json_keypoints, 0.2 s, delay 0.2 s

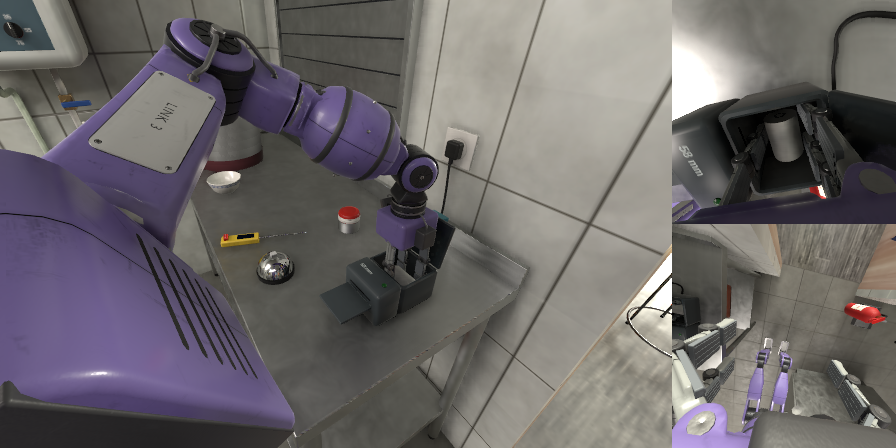R 608 10 325, 0 0 -100, 0 -100 0, 128. L 538 404 38, 1 -4 -100, 100 0 1, 47. Camera 173 75 490, 44 71 -56, 85 -53 0
{"right": {"points": [608.1, 9.5, 445.2, 608.1, 83.5, 325.3, 608.1, -64.4, 325.2]}, "left": {"points": [537.6, 408.6, 157.8, 571.6, 404.2, 38.1, 505.1, 404.1, 37.7]}}

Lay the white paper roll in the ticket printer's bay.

{"right": {"points": [608.0, 9.6, 445.2, 608.0, 83.6, 325.2, 608.1, -64.4, 325.2]}, "left": {"points": [536.8, 406.4, 186.5, 570.4, 402.6, 66.5, 503.0, 402.6, 66.6]}}
